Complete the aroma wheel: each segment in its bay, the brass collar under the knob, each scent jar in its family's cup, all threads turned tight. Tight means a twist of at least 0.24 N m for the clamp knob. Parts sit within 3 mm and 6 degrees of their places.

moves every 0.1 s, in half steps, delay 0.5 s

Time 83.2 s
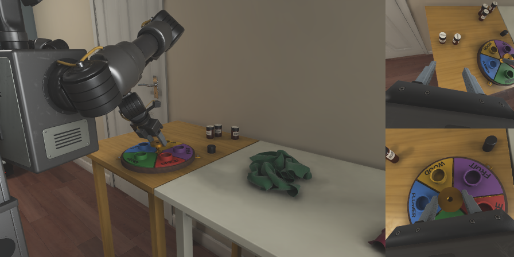C515 R465584507532580551585500447057e479480482 L399550565559576525540500408065e297483549

R500510498
R500510498
R500510498
R500510500
R500512500
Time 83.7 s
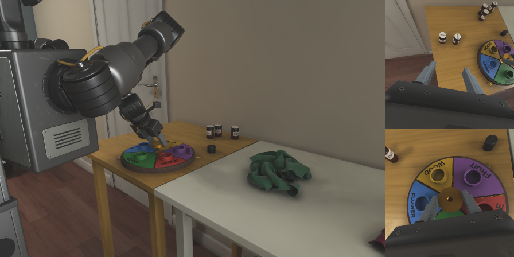C515 R465585507532580551585500447057e479481482 L399550565559576525540500408065e297483549

R500512500
R500512498
R500510500
R500510500
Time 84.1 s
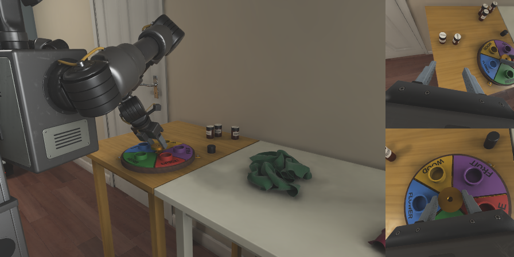C515 R465587507532580551585500447057e479483483 L399550565559576525540500408065e297483549

R500508500
hold
hold
R500502498500500500519
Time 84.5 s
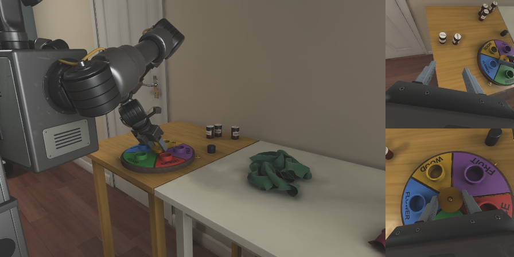C515 R465590507532580551585500447057e479486484 L399550565559576525540500408065e297483549

hold
hold
R500500500
R498496502
R494476508
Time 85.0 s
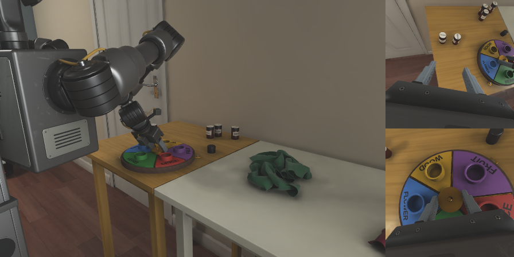C515 R465591507532580551585500447057e479488485 L399550565559576525540500408065e297483549

R488454516502498500500
R479448544502490498500
R475456574504482498479
R477470596504478498500e530492484
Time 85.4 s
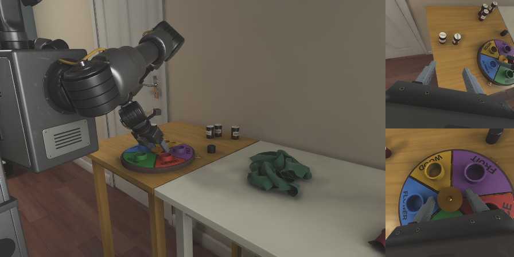C515 R465591507532580551585500447076e478488485 L399550565559576525539500408065e297483549

R479480604504476498500e532504488
R479486604504476498500e530514492
R479486604506474500500e526518494
R479486604506474500500
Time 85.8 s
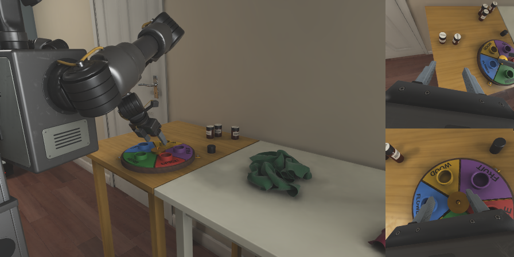C515 R462583513530579553587499451076e479482482 L399550565559576525540500408065e297483549

R479486602506474500500
R477488604506476500500
R477488604506476500500
R477492600506476500500
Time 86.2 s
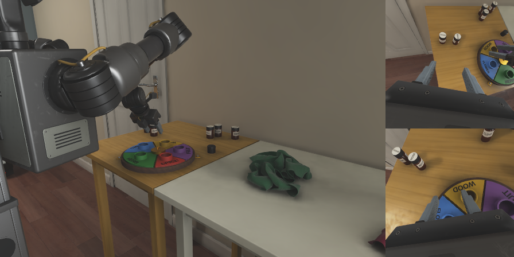C515 R457579534522577559594499466055e484482480 L399550565559576525540500408065e297483549

R479494598506478500500
R483506580504484500500
R489514558e470526520
R494520530502496500500
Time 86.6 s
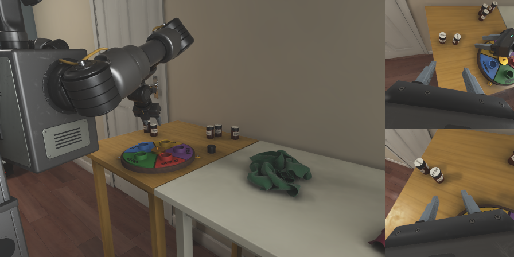C515 R453576555511575565599500483055e486486481 L399550565559576525540500408065e297483549

R498516510
R502514500
R502508498
hold
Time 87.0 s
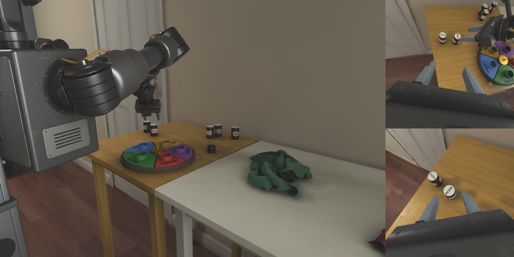C515 R449576573503574568600500496055e483492484 L399550565559576525540500408065e298483549

hold
R500518506
R502534512
R504546516e498550510
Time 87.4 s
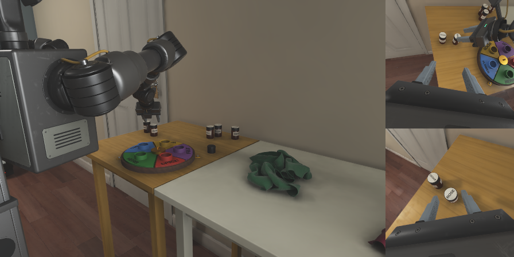C515 R449579576502573568600500497055e480496486 L399550565559576525540500408065e297483549

R504546518e500558510
R502540514
R500528510
R500512504
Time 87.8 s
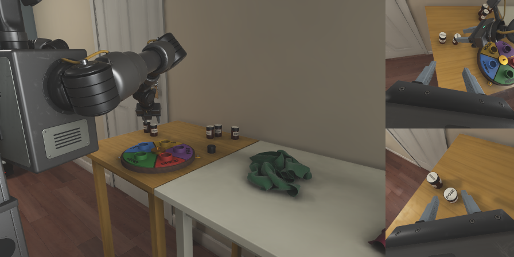C515 R449581576502573568600500497055e480497486 L399550565559576525540500408065e297483549

hold
hold
R500500500500500500478
hold
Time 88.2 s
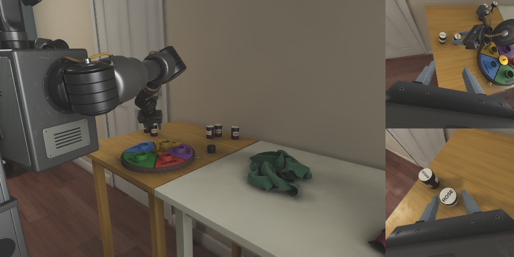C515 R449590580502573568600500497055e479507488 L399550565559576525540500408065e297482549

hold
hold
hold
hold
R500500498500500500495
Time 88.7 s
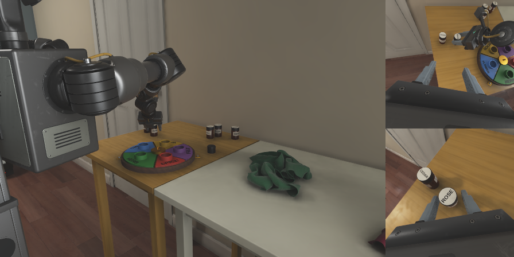C515 R449591580502573568600500497055e479508488 L399550565559576525540500408065e297482549

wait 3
R500476486
R500454468
R501446440
R499458416
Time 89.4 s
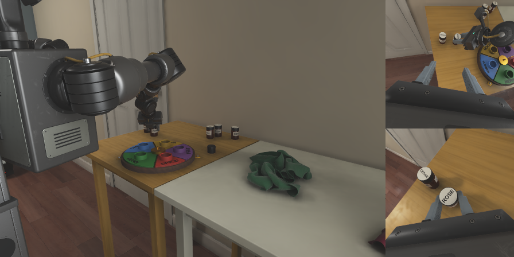C515 R449591580502573568600500497037e479508488 L399550565559576525540500408065e297482549

R497468400
R497476396e538454471
R497482396e530458472
R499484396e524462474
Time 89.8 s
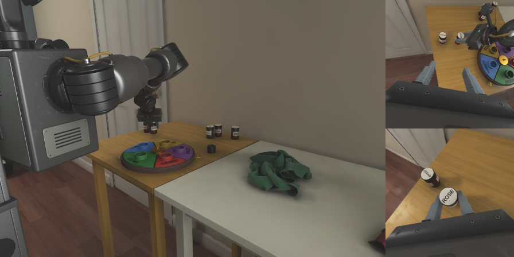C515 R449585576502573568600500497037e481504487 L399550566559576525539500408065e297482549

R497484394
R497484396
R497486396
R499490402
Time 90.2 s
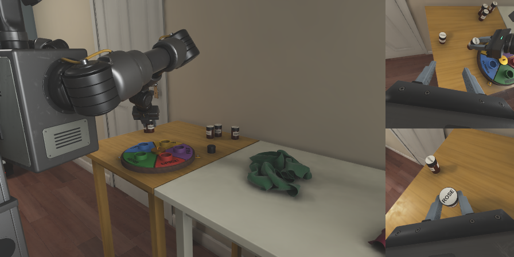C515 R449579556502573569600500497037e491494481 L399550565559576525539500408065e297483549

R499502418e480472502
R499512442e476486510
R498518470e484506512
R500518490
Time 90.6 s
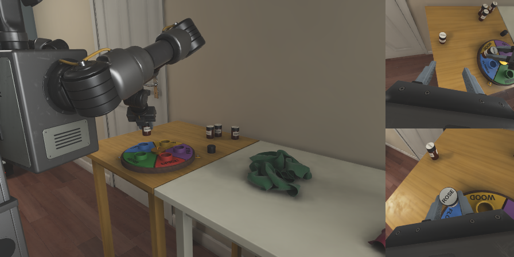C515 R448576534502573569600500497037e495487476 L399550565559576525539500408065e297483548

R500514498
R500508500
hold
hold
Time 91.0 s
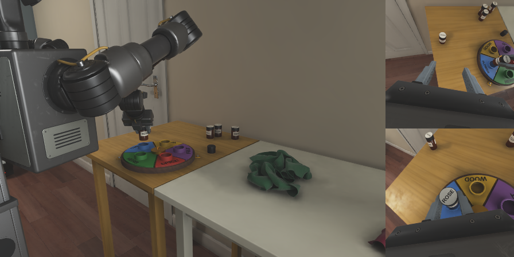C515 R448576519502573569600500497037e493482475 L399550565559576525539500408065e297482549

hold
R500500500
R498504500
R496508502
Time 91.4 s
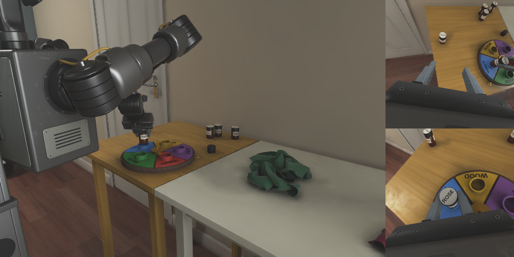C515 R448579519502573568600500497037e493484477 L399550565559576525539500408065e297483549

R498510502
R500510500
R500512498
R500512498
R500512500
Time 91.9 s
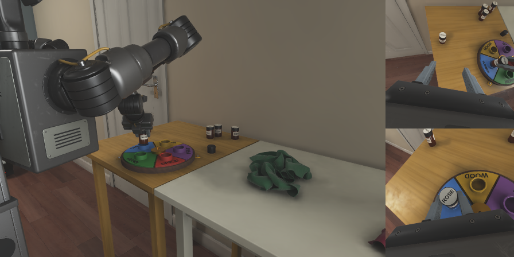C515 R448580519502573568600500497037e493485477 L399550565559576525540500408065e297483549

R500510500
R500512500
R500510500
R500506500
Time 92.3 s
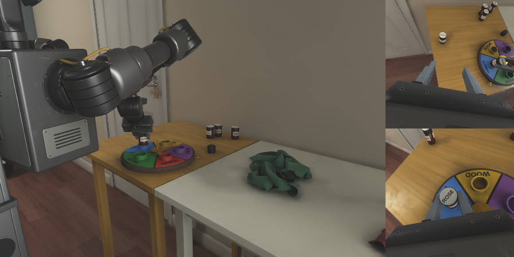C515 R447582519502573568600500497037e492487478 L399550565559576525540500408065e297483549

hold
hold
R500502498500502500518 L518512514500498500490
R500498498 L540526529500494500500
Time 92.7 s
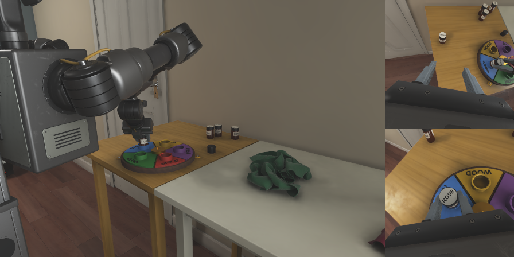C515 R447585519502573568600500497037e493490478 L399550565559576525540500408065e297483549

R502476490500500500500 L557540545500490500500
R506448480 L565544551500486500500
R516426468e504418464 L569546553502484500500e590512531
R531418462498498500500e531416440 L569546553502484500500e594514525
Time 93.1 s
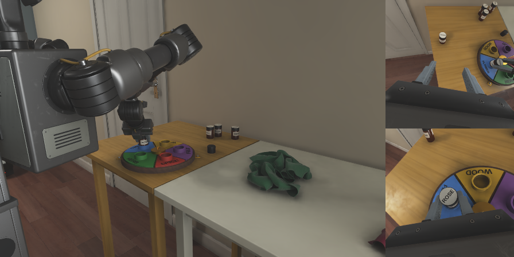C515 R447585519502573568600500497037e493491479 L399550565559576525540500408065e297483549

R554424475498496500500e581444411 L569546553502484500500e592520521
R576438491498496500500e618480390 L571546555500484500500e590528517
R592454499498496502500e628508376 L571548553500484500500e588532513
R600464495496496502500 L565550551502484500500e584538511
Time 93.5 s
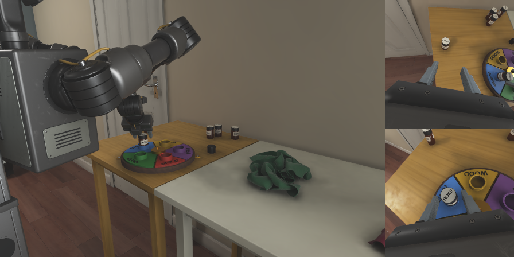C515 R448578516502573568600500497055e492485478 L411558575557577529546499411055e310485554

R600468487496496500500 L551546539502488498500e566534507
R596470479498496500500 L534538526
R594472471498494500500 L514528514
R594472467498494500500 L504518506
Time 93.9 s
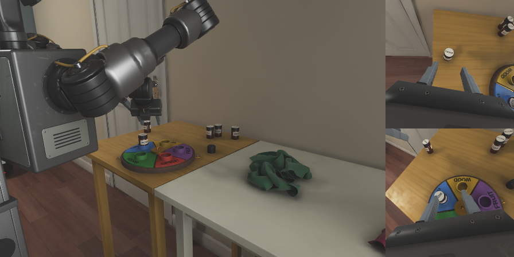C515 R460564512501574568600500499055e505473461 L425568586553577536556500417055e329489559

R593472463498496498500 L500512500
R588472465498496498500 L500506500
R574476471e513512416
R556482481 L498500502500498500500
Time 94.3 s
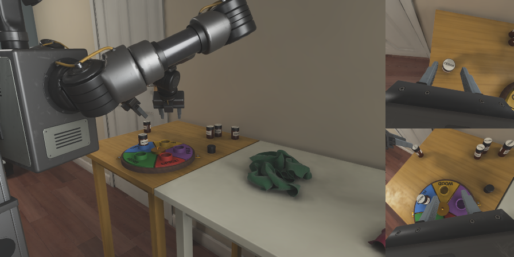C515 R481557509498575566600500502055e526478435 L435577593551577539561500421055e343495560

R530490490498500500500
L500500500
R502500500
hold
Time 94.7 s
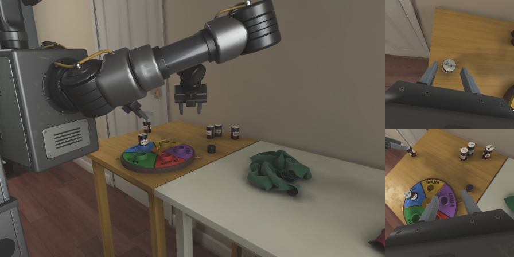C515 R499551502497576565600500505055e536484410 L435579593551576540561500421055e344498561

hold
L506516504
L512534508
L514546510
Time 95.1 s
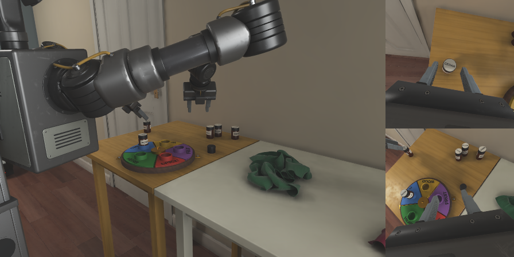C515 R505550500496577564600500506055e536485402 L435579594551576540562500422055e344498561

L514546510
L512538506
L508526504
L504514502
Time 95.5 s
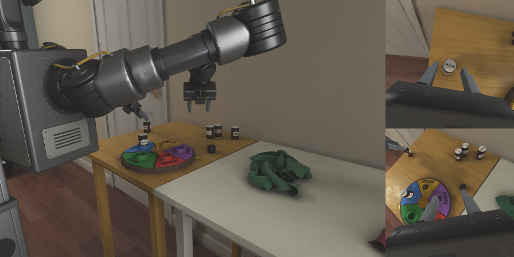C515 R505550500496577564600500506055e536485402 L436581594551576540562500422055e345499561

hold
hold
L500498500500500500477
hold
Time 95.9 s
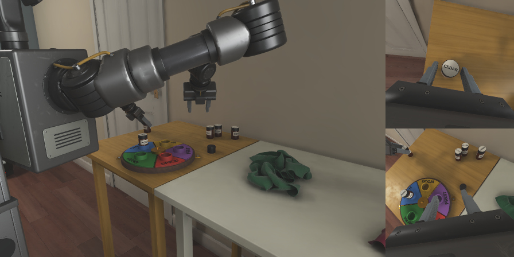C515 R505550500496577564600500506055e536485402 L439590596551576540562500422055e349505561

hold
hold
hold
hold
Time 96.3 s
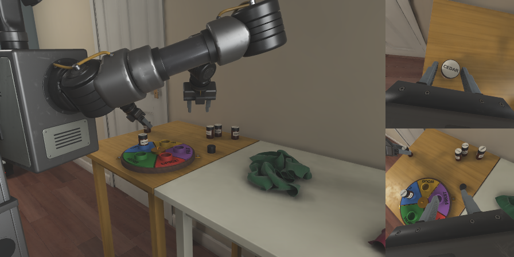C515 R505550500496577564600500506055e536485402 L439591596551576540562500422055e350507561

L506476484
L514454466
L527448438e522454490
R500500498 L537460416
L543472405
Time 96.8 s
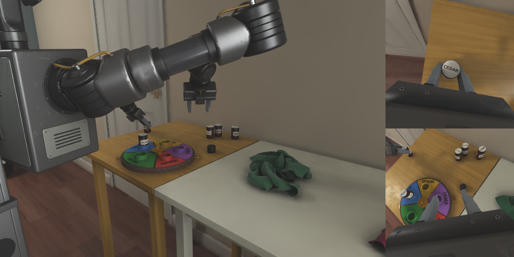C515 R505550500496577564600500506055e536485402 L439591596551576540562500422037e350507561

L545480403
L543486401
L543484401
L545484401e576476467
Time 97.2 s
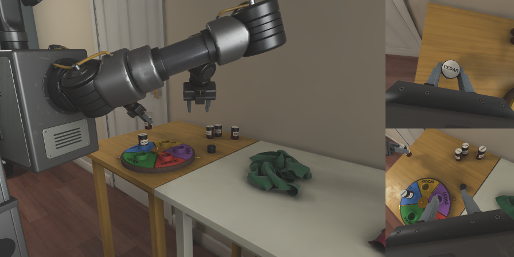C515 R505550500496577564600500506055e536485402 L443583587551576540562500422037e351501560

L545484401e579474461
L545484401e581478455
L543486399e583482449
L543486399e583482443
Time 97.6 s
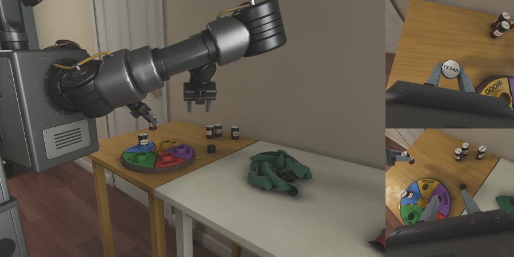C515 R505550500496577564600500506055e536485402 L452579567551576540562500422037e363497557

L543490403e581488439
L535502420e567496447
L525514444
L512518472500502500500
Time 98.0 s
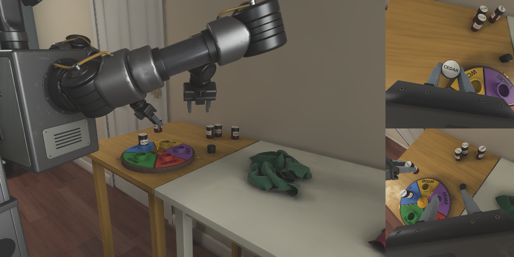C515 R505550500496577564600500506055e536485402 L461576547551576540562500422037e379492549

L504518490
L498510500
L498506500
hold
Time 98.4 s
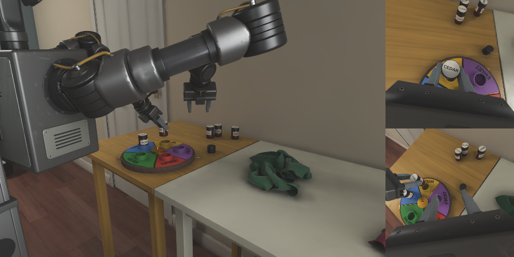C515 R505550500496577564600500506055e536485402 L469575528551576540562500422037e395490537

hold
hold
hold
L500502500
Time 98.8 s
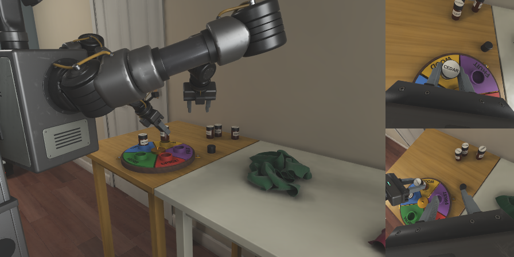C515 R505550500496577564600500506055e536485402 L470579526551576540561500421037e398492535

L500506502
L500510502
L500512500
L498512500
L498510500
L500510500
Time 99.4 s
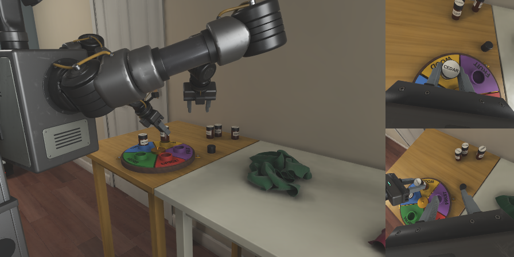C515 R505550500496577564600500506055e536485402 L470579526551576540561500421037e398493535

L500512500
L500512498
L500510498
L498508500
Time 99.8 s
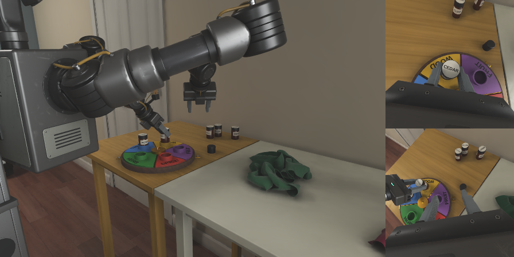C515 R505550500496577564600500506055e536485402 L471582526551576540561500421037e399495536

L498504500
hold
hold
L500500500
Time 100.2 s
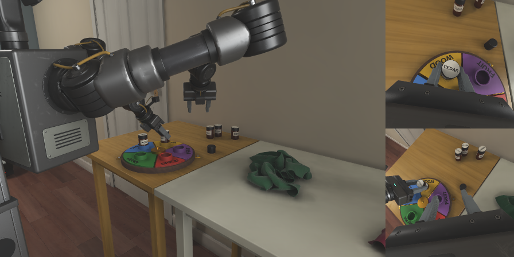C515 R505550500496577564600500506055e536485402 L471584527551576540561500421037e399496536

hold
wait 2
R506510528500504500500 L500500500500500500518
R511522558500508500500 L498496500
R517532586500512500500 L490472496
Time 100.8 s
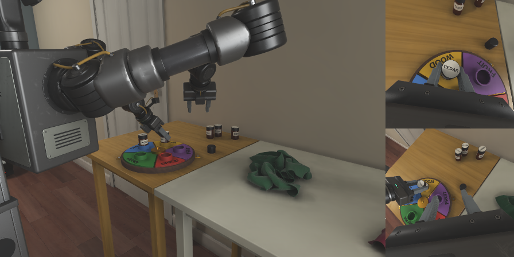C515 R505550500496577564600500506055e536485402 L471585526551576540561500421037e399497536

R519536596500518500500 L476444494
R521536600502522500500e479504604 L458422495500502500500
R519536598502524500500 L442416505500504500500
R519534600502524498500 L426426523500508500500
R521538602500524498500 L415444539500510500500
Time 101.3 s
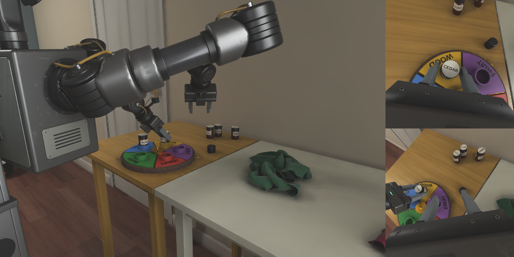C515 R507553507499577564600500502055e536485408 L470584526551576540561500421055e399497536

R523540604500524500500 L407462555500510502500e381470558
R523540602500522500500 L407472561498510502500e369486558
R523540598502522498500 L407476561498510500500e357498554
R521540592502522498500 L407478559500510500500
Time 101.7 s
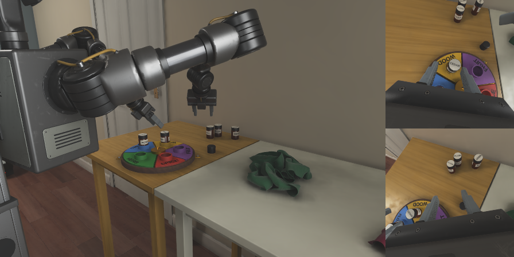C515 R511561528508577564599501487055e532487428 L461568526552576539560500420055e392485538

R515540574500514500500 L407478559500510500500
R511536554500508500500 L407476561500512500500
R508528528 L409476561500512500500
R504520508 L409478559500510502500e348524496
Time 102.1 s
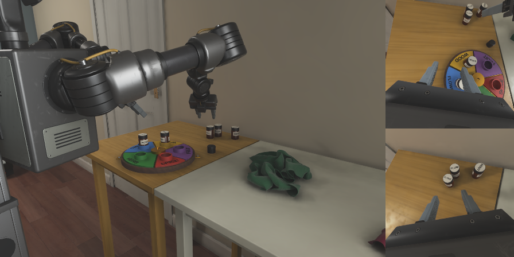C515 R516569549518577561596500471055e524492449 L442561537554577534554500416055e369479549

R502510498 L409476559500510502500e358522482
R502506498 L413476557500510500500
R500502500 L425482549
L441486539500502500500
